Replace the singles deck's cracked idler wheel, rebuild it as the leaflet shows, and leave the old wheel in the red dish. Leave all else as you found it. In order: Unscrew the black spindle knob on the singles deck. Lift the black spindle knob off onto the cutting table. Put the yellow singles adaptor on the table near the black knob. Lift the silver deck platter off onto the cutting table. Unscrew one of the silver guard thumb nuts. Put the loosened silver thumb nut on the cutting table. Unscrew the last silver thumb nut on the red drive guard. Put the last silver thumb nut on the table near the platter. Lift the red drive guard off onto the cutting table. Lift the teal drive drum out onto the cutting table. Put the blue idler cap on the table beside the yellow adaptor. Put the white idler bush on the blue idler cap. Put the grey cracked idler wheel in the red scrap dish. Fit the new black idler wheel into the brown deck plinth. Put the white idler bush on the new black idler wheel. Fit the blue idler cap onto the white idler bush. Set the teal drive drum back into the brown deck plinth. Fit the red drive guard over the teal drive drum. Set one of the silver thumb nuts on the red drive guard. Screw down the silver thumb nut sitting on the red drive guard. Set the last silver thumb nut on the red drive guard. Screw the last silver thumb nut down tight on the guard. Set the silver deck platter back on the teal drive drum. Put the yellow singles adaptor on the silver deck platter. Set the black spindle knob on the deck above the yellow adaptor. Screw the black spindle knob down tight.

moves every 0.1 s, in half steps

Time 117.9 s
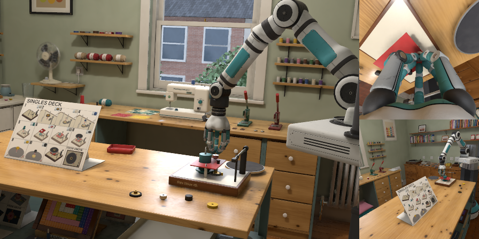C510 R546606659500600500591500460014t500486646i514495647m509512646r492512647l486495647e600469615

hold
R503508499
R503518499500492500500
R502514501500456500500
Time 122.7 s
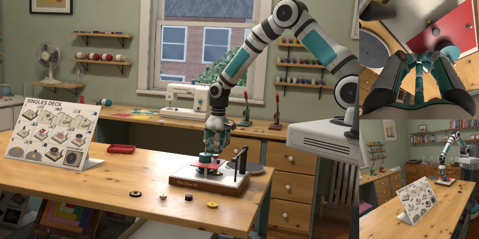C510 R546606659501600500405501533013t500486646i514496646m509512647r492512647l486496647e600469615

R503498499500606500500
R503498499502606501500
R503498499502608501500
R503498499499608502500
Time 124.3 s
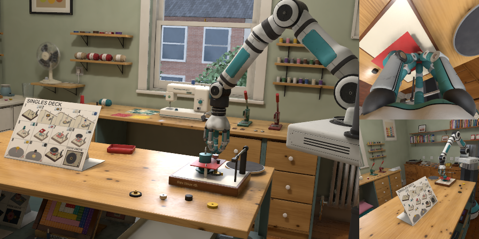C510 R546606659500600500593500462013t500486646i514496646m509512647r492512647l486496647e600468615

hold
hold
R503508499
R503518499500492500500
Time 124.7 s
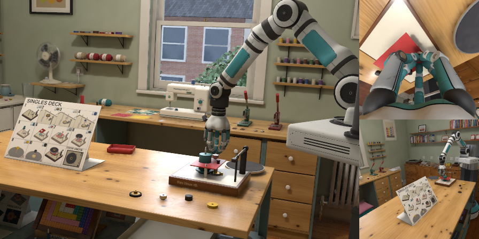C510 R546606659500600500592500460013t500486646i514496646m509512647r492512647l486496647e600469615

R503514499500456500500
R503506499500418500500
R503506499500398500500i500498501
R504506501500394500500r500499500l499500501
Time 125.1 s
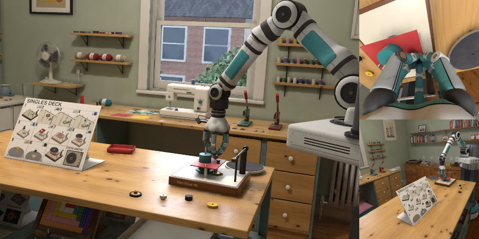C510 R546608659500600500600500509014t500486646i514497646m509512647r491512647l487496646e599470616

R504506501500392500500i501497501
R504506501500392500500
R503506499500392500500i501496501
R503506499500394500500
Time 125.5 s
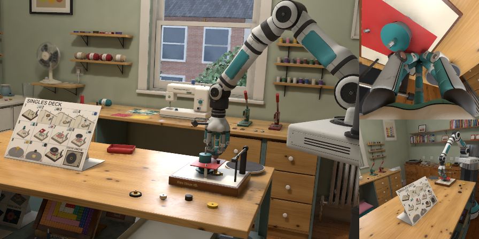C510 R546608659500600500564500577014t500486646i513496646m509512647r491512647l487495646e599470616

R503506499500394500500
R503506499500392500500i502497502
R503506499500392500500l498501502
R504506501500392500500
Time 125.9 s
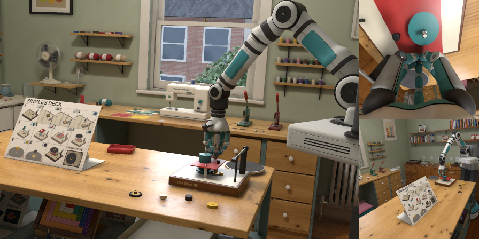C510 R546608659500600500491500600014t500486646i513495646m509512647r491512647l487494646e599470616

R506506499500392500500i503498502l498502502
R504508498500394500500l498503501
R504508498500394500500l497503501
R504508501500392500500
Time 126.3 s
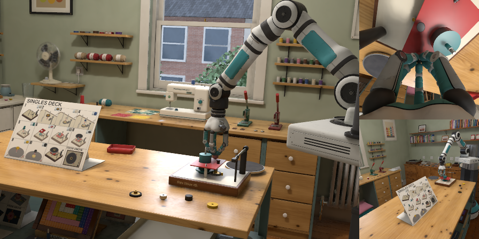C510 R546608659500600500423500564014t500486646i513495647m509512647r491512647l487495647e599470615

R504508501500392500500
R503508499500392500500i503498501
R503508499500392500500l496503501
R503508499500394500500
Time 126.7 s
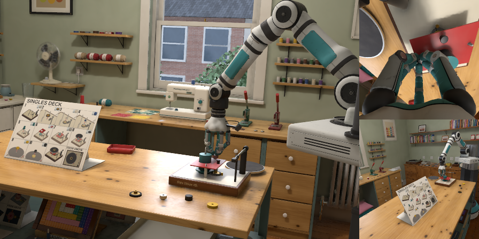C510 R546608659500600500400500491013t500486646i514495646m509512647r491512647l487495646e599470616

R504506498500394500500i503498502
R504506498500392500500l495502502
R503506499500392500500
R504506501500392500500
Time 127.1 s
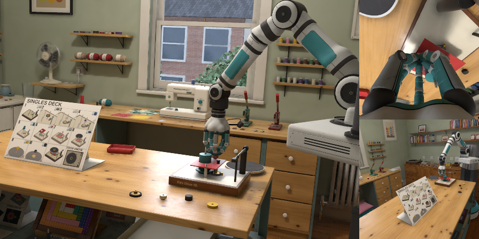C510 R546608659500600500436500423014t500486646i514495646m509513647r491512647l487496646e599470616

R506506499500392500500l494501502
R504506498500394500500m500499499
R504506498500394500500i504498503
R503506499500392500500l494500503
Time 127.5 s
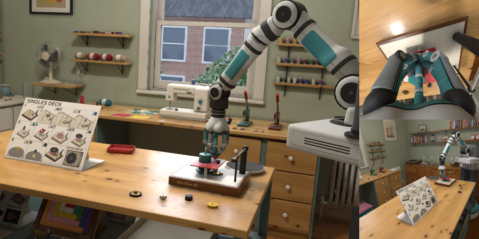C510 R546608659500600501509501400014t500486646i513495646m509513647r491512647l487496646e599470615

R503500499499412502500r500500499
R504492498499454502500i505498503r501500499
R506488499500486500500m499499500l499499501
R504488501i501500500l503499499
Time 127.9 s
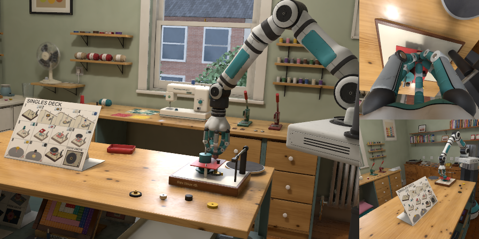C510 R546607659500600500547500412013t500486646i517494649m509512646r492512646l482496648e600469615

R503494499i498501498l504499498
Ri497501498
Rl502500499
Rt500496500i502500499m502503500r498503500l498499499
Rt500493500i506498499m504506500r496506500l494498500
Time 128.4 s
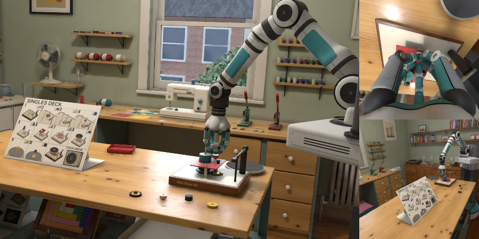C510 R546606659500600500547500412014t500485646i515495647m509512646r492512646l485495646e600468615

Rt500490500i509497500m506508500r494508500l491497500
Rt500491500i509497500m506508500r494508500l491497500
Rl494498500
hold
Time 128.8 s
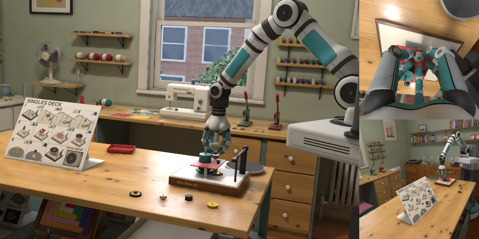C510 R546606659500600500547500412035t500474646i524492646m515520646r486520646l476492646e600468615

R503502499
R503514499
R503522499
R502520501
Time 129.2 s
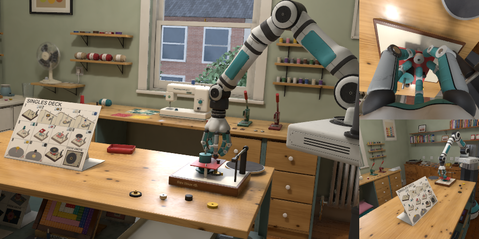C510 R546609659500600500547500412037t500473646i525492646m516521646r485522646l475492646e599470616

R503512499
R503504499
hold
hold
Rt500503500i498501500m498498500r501498500l502501500
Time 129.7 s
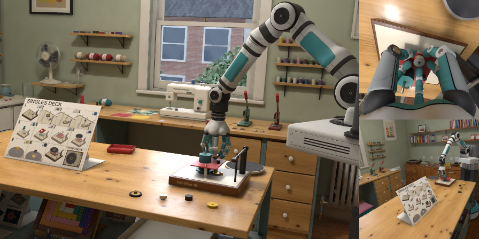C510 R546611659500600500547500412037t500473646i525492646m516522646r485522646l475492646e598471616

Rt500506500i495502500m496495500r503496500l506502500
Rt500509500i492503500m495492500r505493500l509503500
Rt500504500i491503500m497496500r506492500l505501500
Rt500504500i496501500m497496500r502497500l505501500
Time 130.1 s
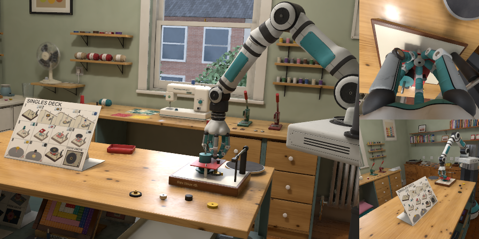C510 R546611659500600500547500412024t500480647i519494647m512516647r489516647l481494647e598471616

Rt500501500i499500500m499499500l501500500
Rt500505497i493502496m495494496r503495496l508503496
Rt500509495i486505492m491488492r508489493l514505492
Rt500513493i482506489m489484489r511485490l519506489
Rt500512494r511486491
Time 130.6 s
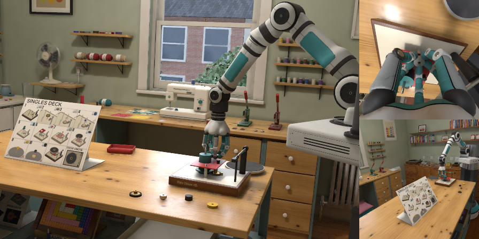C510 R546611659500600500547500412020t500482646i518495646m511515646r489514646l482495646e598471616

Rm490486490r510487491
R503496499m489486490
R503494499
R503492499i483504490r510488491l518504490
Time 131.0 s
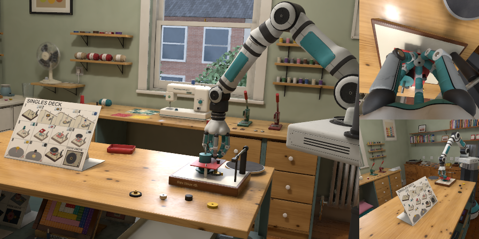C510 R546611659500600500547500412020t500482646i518495646m511514646r489514646l482495646e598471616

hold
R503496499
hold
hold
R503484499
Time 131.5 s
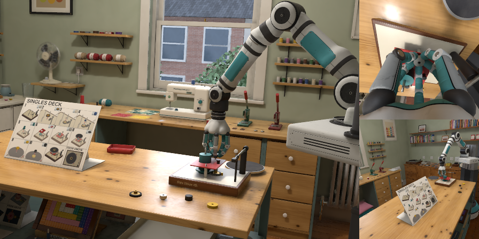C510 R546610659500600500547500412020t500482646i518494646m511514646r489514646l482495646e599471616

R503472499
R502462504
R501462513500502500500
R497476534500508500500
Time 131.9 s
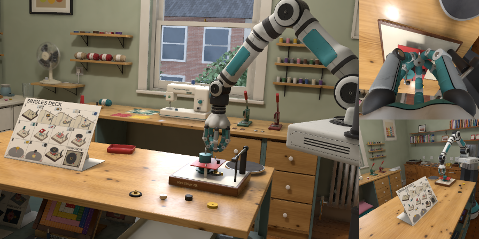C510 R546603660500600500547500412020t500482646i518494646m511514646r489514646l482495646e601467614

R494500556500512500500
R491522575500514500500
R487536585500516500500
R487544588500518500500
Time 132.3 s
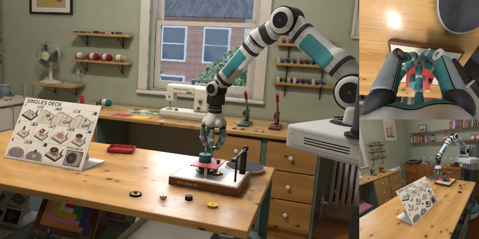C510 R543607675501600500538500407020t500482646i518494646m511514646r489514645l482495646e598476623

R487548585502518501500r511489491l518503489
R489552582502518501500
R489556577502518501500
R490560573502514501500
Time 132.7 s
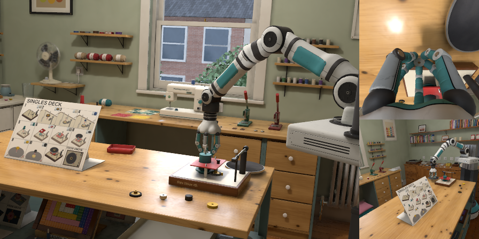C510 R540619693501600500525500403020t500482646i518494646m511514646r490514645l483494646e595493634

R492562559502512501500
R496554535502508501500
R500542514
R502528504
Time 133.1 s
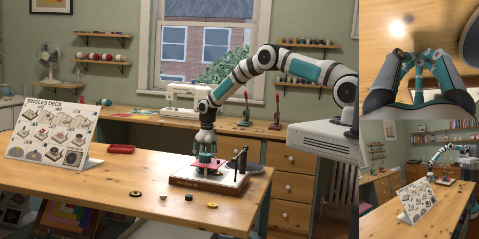C510 R539630701501600500519499402020t500482646i518494646m511514646r490514645l483494646e593508639

R503516499
R501506498i482503490m489487491r510489492l518503490
hold
hold
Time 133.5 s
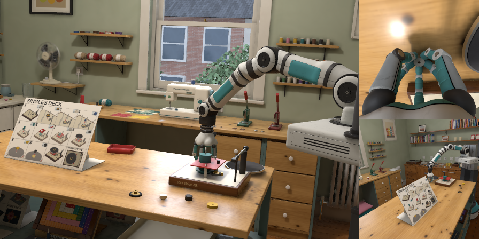C510 R539633702500600500519500402020t500482646i518494646m511514646r490514645l483494646e593509640

R503498499
Rt500509495i486503493m491490493r508492494l514502493
Rt500503498i495501498m497497498r503497498l505501498
Rt500499500i501500500m500501500r500501500l499500500
hold
Rt500499500m500501500r500501500
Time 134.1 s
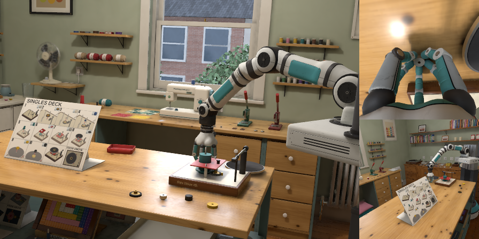C510 R539633702500600500519500402024t500480646i520493647m512516647r488516646l481494646e593509640

Rt500499500i500499500m500500499l500500499
Rt500497500i503499500m502502500r498502500l498499500
Rt500494500i506498500m504505500r496505500l494497500
Rm504506500r496506500
Rm502504500r497504500
R503496499i501500500l498500500
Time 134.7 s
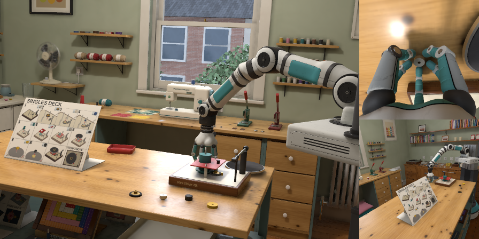C510 R539633702500600500519500402036t500474646i525492647m516521646r485521646l475492646e593509640

R503488499r500500501
R503478499
R503468499
R503466499
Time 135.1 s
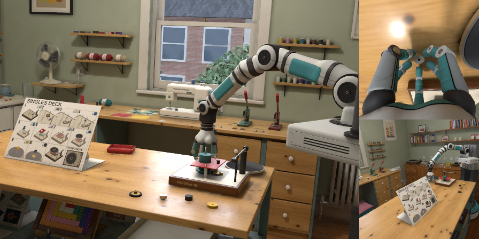C510 R539629702500600500519500402037t500474646i525492647m516521646r484521647l475492646e593507639

R503476499
hold
hold
hold
R503472495t500503500i497501500m498498500r502497500l503501500
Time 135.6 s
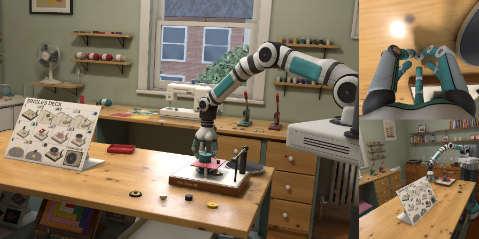C510 R539627702500600500519500402037t500474646i525492647m516521646r485521647l475492646e593505639

R504446486499498502500t500504500i495502500m497497500r503496500l504501500
R507428461499494502500t500504500m497496500r503495500l504501500
R512426436500488500500t500504500i496501500m498496500l504501500
R513426420500486500500t500502499i496501498m498497498r503496498l504501498
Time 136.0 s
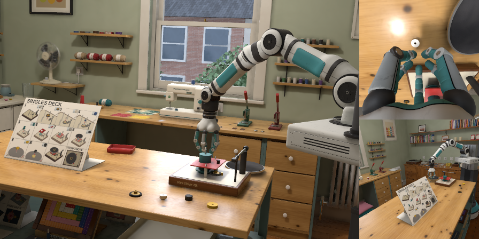C510 R540614694500600500523500403027t500478646i521493647m513518646r487517647l479493647e596490633

R516430412500484500500t500506498i491503496m495493496r506492495l509503496
R516436407498484499500t500499500i499500500m500501500r501500500l499500500
R516440407498482499500t500503499i495502498m497496498r503496498l504501498
R516444405498482499500t500506497i491503496m494492496r505493496l509503496
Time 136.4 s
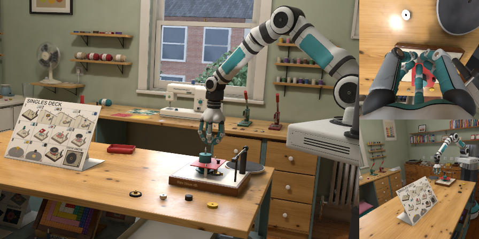C510 R543600675500600501535501406020t500481645i516495645m511515645r491513645l483494645e601472620

R518448401498482499500t500510495i486504492m491488492r509488492l514505492
R517454398498482499500t500497502i506498503m503504503r496505503l495498503
R516460400498482499500l492498505
R516474407498484499500
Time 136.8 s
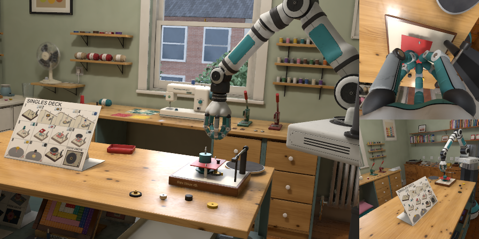C510 R546590653500600501547501412017t500483645i515495645m509513645r491512645l485495645e607459607

R515492423498486499500r497504502
R511516452497490501500
R504532479
R502526494
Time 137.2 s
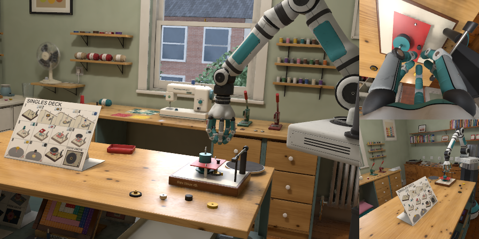C510 R548592642500600500553500416024t500480646i519494646m512516646r488516647l482494647e608457602

R503508499500500500500
hold
hold
R503516499
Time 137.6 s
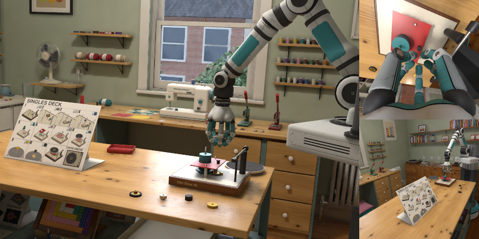C510 R548594642500600500554500416024t500480646i519494646m512516646r488516647l482494647e607457603

R503536499
R503554499
R503560499
R503554499
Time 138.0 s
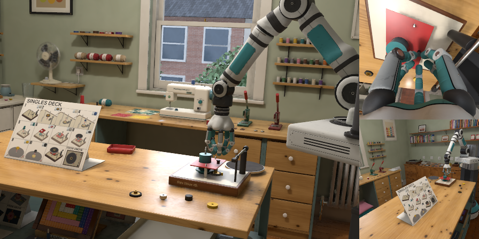C510 R548604642500600500554500416024t500480646i519494646m512516646r488516647l482494647e602462606

R503540499
R503526499
R503516499
hold
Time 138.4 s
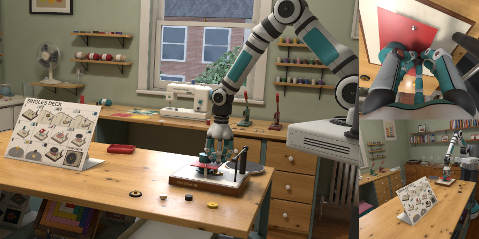C510 R548611642500600500554500416024t500480646i519494646m512516646r488516647l482494647e598466608

hold
R503498499
hold
Rt500501500i499501500m499499500r501499500l502500500
Rt500505500i496502500m498497500r503496500l505501500
hold
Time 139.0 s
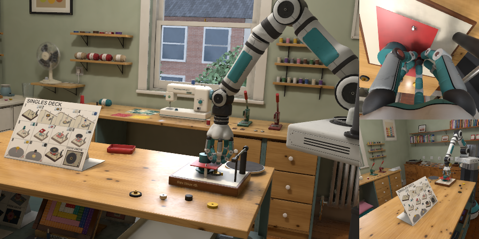C510 R548612642500600500554500416021t500482646i518494647m511515646r489515647l483495647e598466609

Rt500505500i495501500m497496500r503496500l505502500
Rt500505500i495501500m497496500r503496500l505502500
Rt500505500i495501500m497496500r503496500l505502500
Rt500502499i497501498m499498498r502497498l503501498
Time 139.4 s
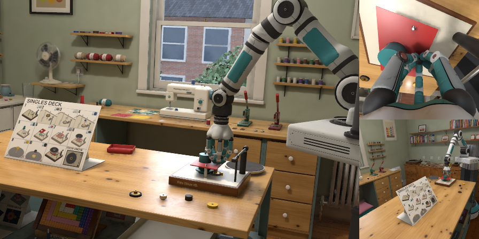C510 R548612642500600500554500416014t500486647i514496648m509513647r491512648l487496648e598466608

Rt500505496i492503494m495493494r506492494l509502494
Rt500509494i487504491m492489491r509488490l514504491
Rt500510494i486505491m491488492r509487491l515505491
Rm492489493r509488491l514505491
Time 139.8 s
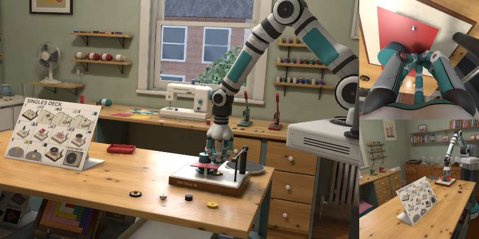C510 R548612642500600500554500416011t500487646i513496646m508511645r492510646l488496647e598466609

hold
hold
R503484499r508489492
R503470499
R506458499
